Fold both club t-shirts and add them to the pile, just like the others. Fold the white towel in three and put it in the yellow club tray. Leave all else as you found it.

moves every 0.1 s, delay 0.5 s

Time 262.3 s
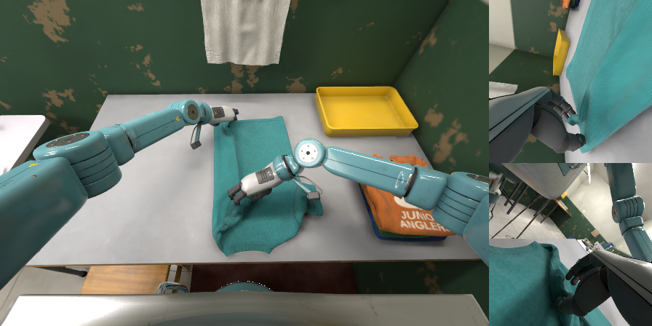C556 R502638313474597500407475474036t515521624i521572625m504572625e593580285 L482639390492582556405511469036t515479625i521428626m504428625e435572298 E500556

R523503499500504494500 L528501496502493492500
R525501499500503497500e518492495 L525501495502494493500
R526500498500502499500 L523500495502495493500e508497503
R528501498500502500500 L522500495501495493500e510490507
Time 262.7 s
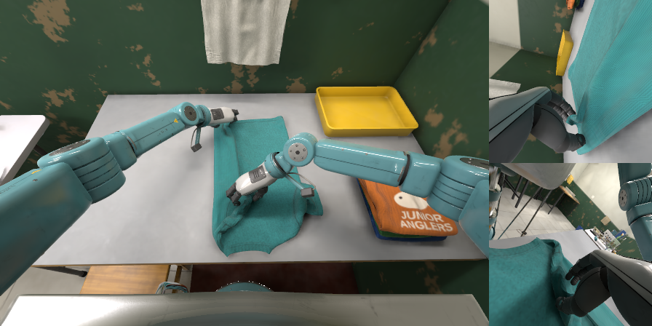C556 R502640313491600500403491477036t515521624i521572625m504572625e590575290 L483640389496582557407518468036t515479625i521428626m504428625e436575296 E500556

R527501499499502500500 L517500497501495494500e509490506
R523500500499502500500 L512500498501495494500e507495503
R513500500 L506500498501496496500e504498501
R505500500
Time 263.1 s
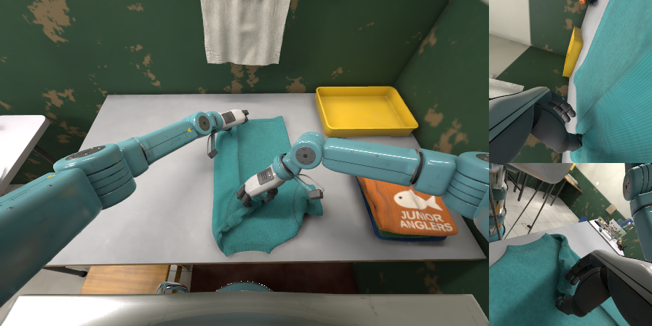C555 R512640313500600500402500483036t515521624i521572625m504572625e596572289 L493641388500581559413529461036t515479625i521428626m504428625e440577295 E500556

hold
L500501500t501500499
hold
hold
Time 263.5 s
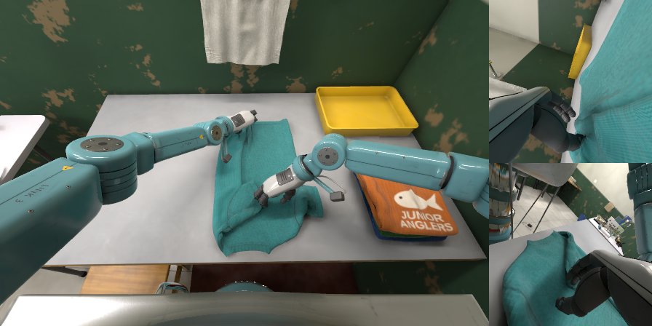C555 R523640312500600500401500486036t515521624i521572625m504572625e604570284 L501641387504580560419538455036t515479625i521428626m504428625e444574297 E500556

Lt501500500
hold
R499500500
hold
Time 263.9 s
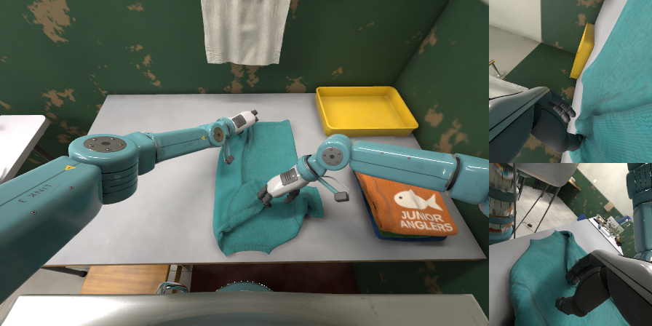C555 R524641312500600500401500486036t515521624i521572625m504572625e605570284 L501641386504579561420539454035t515478624i521428626m504428625e444574297 E500556

Lt501500501
hold
hold
hold
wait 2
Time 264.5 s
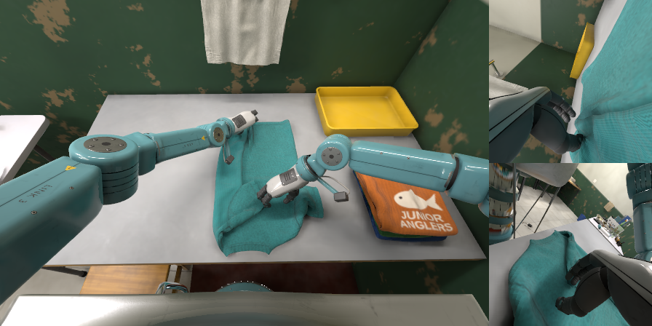C555 R524641312500600500401500486036t515521624i521572625m504572625e605570284 L501641386504579561420539454035t515478624i521428626m504428625e444574297 E500556

hold
R505499502501503500500 L500499499499496497500
R510497503501505500500 L499497498498491494500
R511495503500506500500 L497495497497489494500
R510493504500506500500 L496493495497489494500
R509490505500506500500 L495491493498489494500
R509489506500507500500 L493489491498489494500
R508488506500507500500 L493487489498490494500t499500500
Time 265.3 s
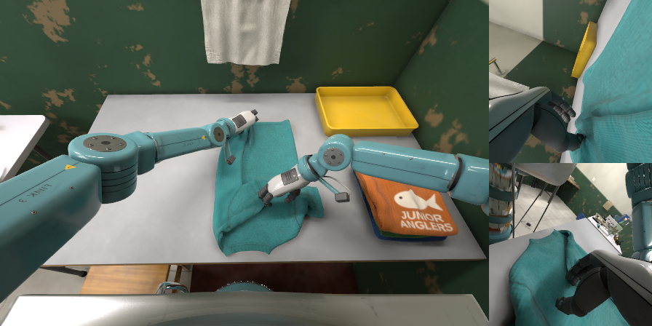C556 R525640313500600500401500489036t515521624i521572625m504572625e606570283 L501641386504580560424541450035t515478625i521428626m504428625e444573298 E500556

R507487507500506500500 L492487488497490494500
R507487507500506500500 L491487488497489494500e484489503
R507487508500507500500 L491487488498489494500e486491502
R507488509500507500500 L491488488498490494500
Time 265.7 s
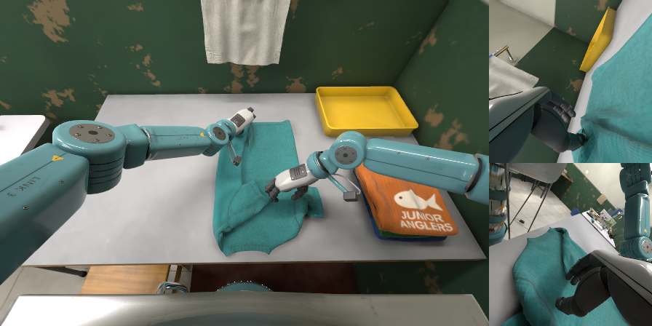C555 R530636315500600500400500499036t515521624i521572625m504572625e611567280 L499637383501582557439546436035t516478625i521428626m504428625e438568300 E500556

R507489509500506500500 L490489488497490494500
R507492510502505500500 L490490488495492496500
R507493511503505500500 L491491488494495498500
R507493513505504500500 L490491489492497499500
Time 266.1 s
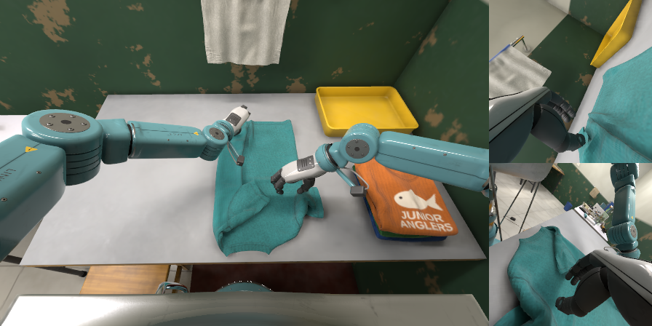C555 R533631318500600500400500508036t515521624i521572625m504572625e613564279 L496632378500584554452548426035t515478625i521428626m504428625e432565301 E500556

R508493515506504501500 L487491489491498499500
R508494517506504501500 L487491488490499499500
R508495519506504500500 L486492487490499500500e484480501
R509494521506504500500 L484492487490499500500e484479500
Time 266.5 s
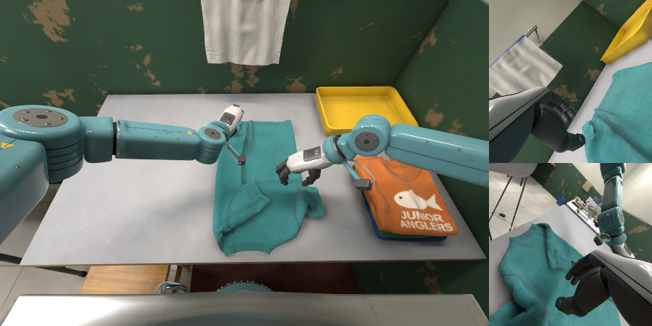C555 R536627322500600502401499516036t515521624i521572625m504572625e615562278 L492627372499587550465546418035t515478625i521428626m504428625e426562301 E500556

R509494523506504501500 L483493487490499500500
R509495524506504501500 L482493486490500500500
R508496525506504501500 L482493485489499499500
R508495527506504500500 L482493486490499499500
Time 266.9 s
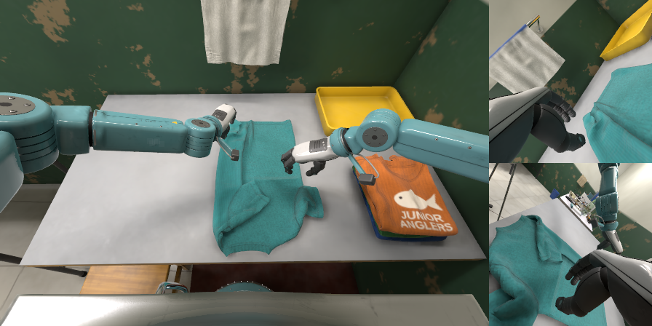C555 R539624329499599510403497522036t515521624i521572625m504572625e617561277 L486624367500593538468536412035t515478625i521428626m504428625e418557301 E500556

R508496526505503500500e496497506 L482494486491499500500
R507497524505503500500 L483495487492499500500
R506498521505503500500 L485496489492499500500
R505498517504502501500 L488497492494500500500
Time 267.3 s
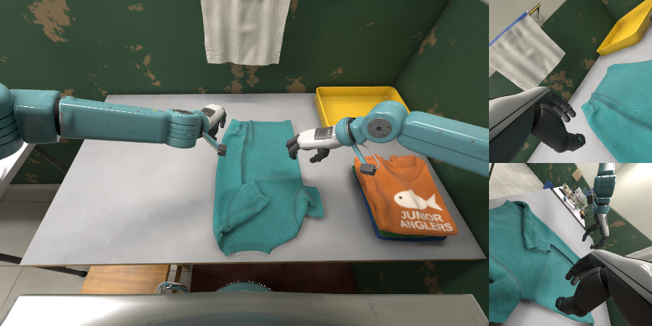C555 R543622339499598519404494528036t515521624i521572625m504572625e617560277 L479621360500597524469523408035t515478625i521428626m504428625e411549300 E500556

R504499514503502501500 L491498493495500500500
R503499509 L493498495
R502499505 L496499497498500500500
R501500503 L498500499e499495500
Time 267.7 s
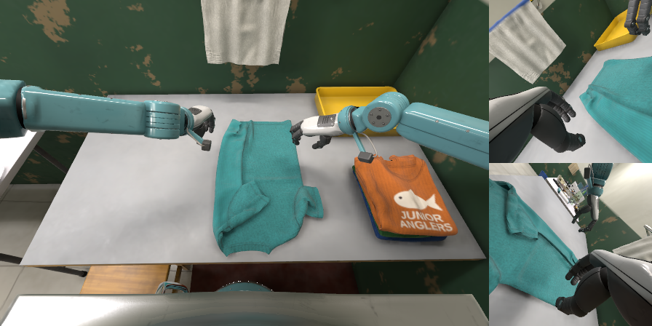C555 R546621350500597526406491532036t515521624i521572625m504572625e615560280 L471618354500599511471511405035t515478625i521428626m504428625e404543298 E500556

hold
R500500500
hold
hold
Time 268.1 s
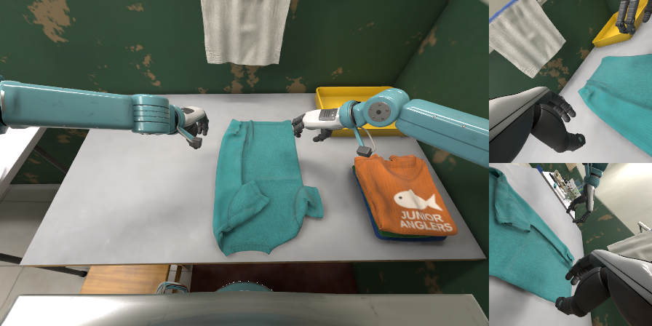C555 R547620356500596529406489533036t515521624i521572625m504572625e614560281 L468618351500600505471505404035t515478625i521428626m504428625e400541296 E500556

L501500499
L502500498500501500500t500501500i500499500m500499500
L503500495500502500500
L504501493500503500500t500502500i500498500m500498500
L506501490500504500500
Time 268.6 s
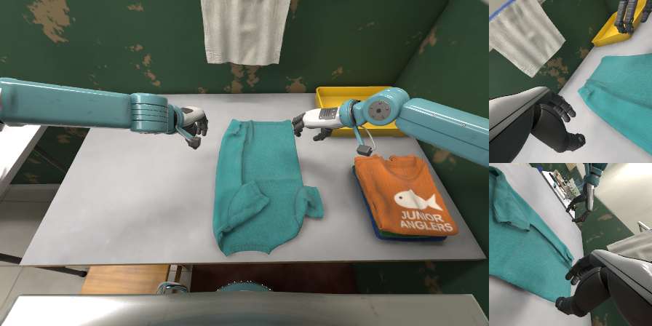C555 R547620356500596530406489533036t515521624i521572625m504572625e614560281 L467617351500600505471505404035t515478625i521428626m504428625e400539296 E500556

L508502488499505500500t500502500i500498500
L510502486499506500500t500502500i500498500m500498500
L511503484499506501500
L512505481499508501500t500503500i500497500m500497500
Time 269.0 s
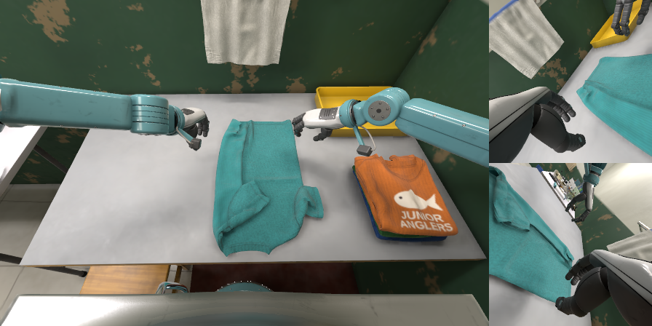C555 R547620356500596530406489534036t515521624i521572625m504572625e614560281 L468617349500600505469505405037t515479625i521427626m504427625e400539296 E500556

L514507480499509500500i500499500m500499500e503502502
L515508479499510500500t501505500i500496500m500496500e505502503
L516509478499510500500t501502500i500499500m500499500e505504503
L516511478499511500500t500505500i500495500m500495500
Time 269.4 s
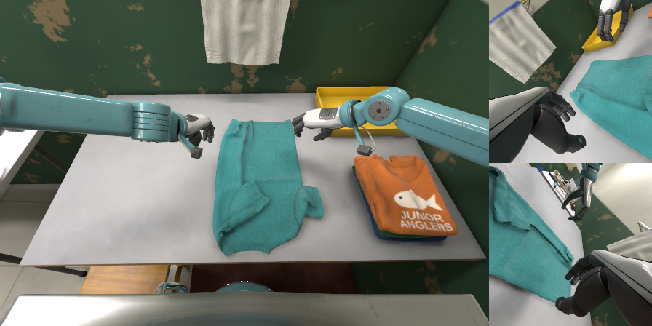C555 R547620356500596530406489534036t515521624i521572625m504572625e614560281 L472618344500600504462504408041t515481625i521425626m504425625e400540296 E500556

L516512479499511500500t500502500i500498500m500498500
L515512480499510500500t500506500i500494500m500494500
L515512480499510500500t500502500i500498500m500498500
L515513481499510500500t500505500i500495500m500495500
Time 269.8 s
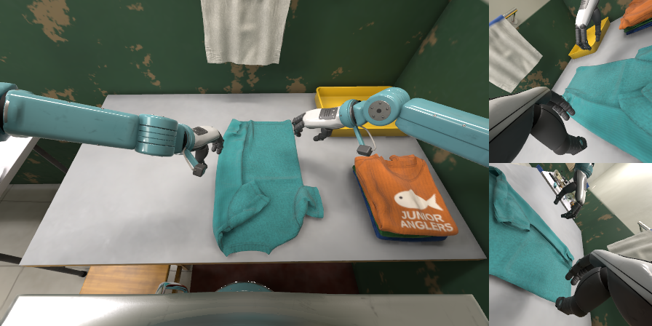C556 R547620356500596530406489534036t515521624i521572625m504572625e614560281 L478621335500600503450502414047t515484625i521422626m504422625e401541296 E500556

L515515482499510501500
L514519483499507500500
L513522485500504500500e512518502
L513522485500503500500e513518501
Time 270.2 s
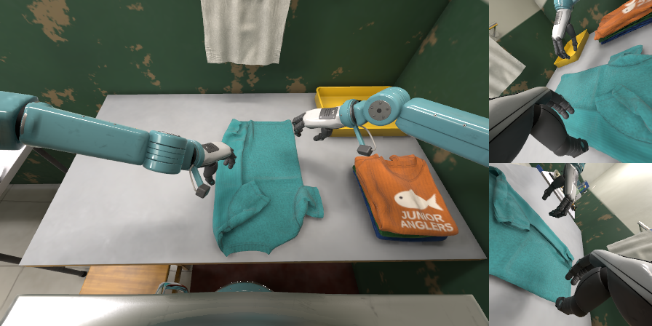C555 R547619356500596530406489534036t515521624i521572625m504572625e614560281 L485626326500600501437501422056t515489625i521418626m504418625e404544298 E500556

L514518484500503500500
L516512482
L518505480
L520501478
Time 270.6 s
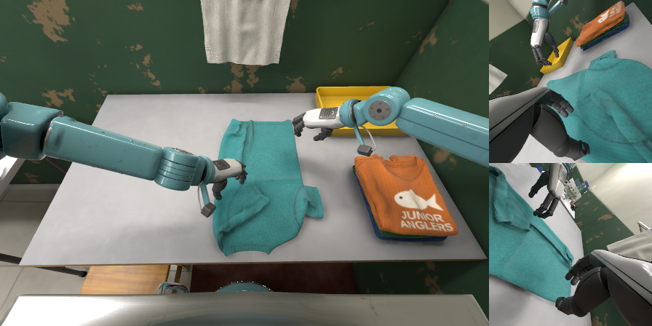C555 R547619356500596530406489534036t515521624i521572625m504572625e614560281 L491633318500600500428500431063t515492625i521414626m504414625e408549299 E500556

L520501477
L522501475e520512502
L523501474e523512502
L518499480
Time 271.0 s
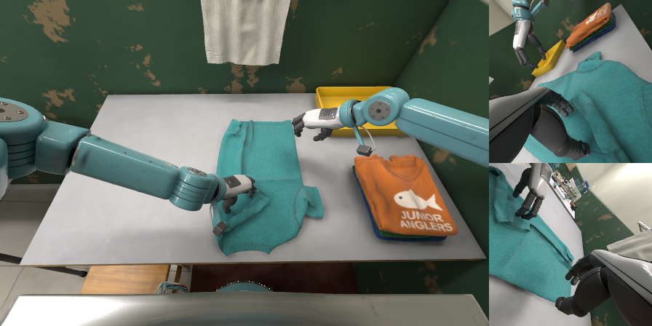C555 R547620356500596530406489534036t515521624i521572625m504572625e614560281 L498640311499600500426500433063t515492625i521414626m504414625e414557299 E500556

R500499502 L511496488
R500496507 L504485497
R500494512 L500474504i500499500
R499493514 L498472509500499500500t500496500i500502500m500502500e495479507
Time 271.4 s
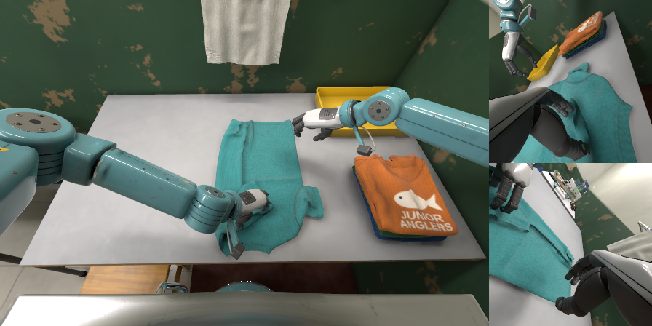C555 R547620356500596530406489534036t515521624i521572625m504572625e614560281 L507641301500600500426500433063t515492625i521414626m504414625e421563300 E500556

R499494513 L497477510500498500500t500499500i500501500e496481506
R500494512 L496482513501497500500t500497500i500502500e495485504
R499495510501501500500 L495486514502497500500t501489499i500507499m500504499e494489502
R499496506 L496492510501498500500t500499500i500501500m500501500
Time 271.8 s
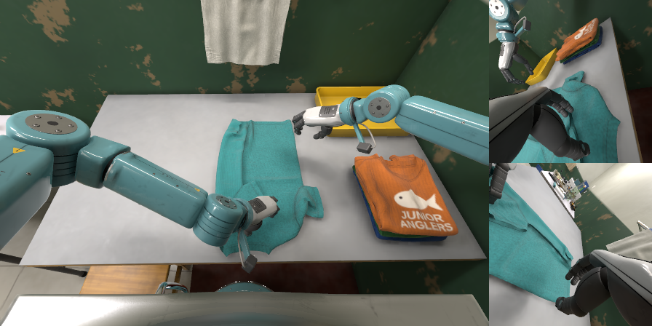C555 R548619358500596530406489534036t515521624i521572625m504572625e613560282 L511636297500600501426500433063t515492625i521414626m504414625e426564301 E500556

R500499502 Lt500493499i500505500m500503500
Lt499505500i500498500m500499501
Lt500504500
L500500501500499500500t500503500i500499500m500501500
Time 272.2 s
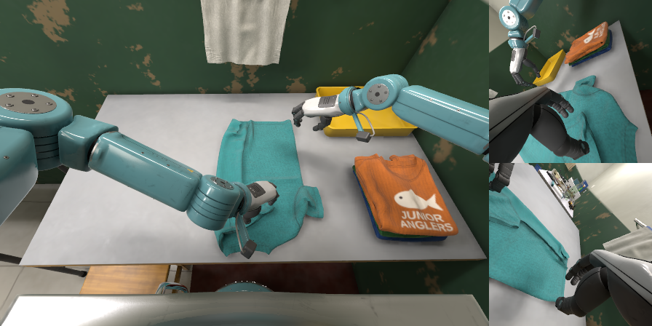C556 R547616364499596530406489534036t515521624i521572625m504572625e610560285 L509627302500600501428501431059t515490625i521415626m504416625e424557303 E500556

R499499504499499500500 L496496509501498499500i500501500
R498497509 L492491518501496499500t500497500i500503500m500503500
R497496510 L489489525502495500500t500497500i500502500m500501500
R498496509 L489490527502495500500t500491500i500505500m500503500e490487500
R499495509 L488491528502496500500t500497500i500503500m500504500e489487499
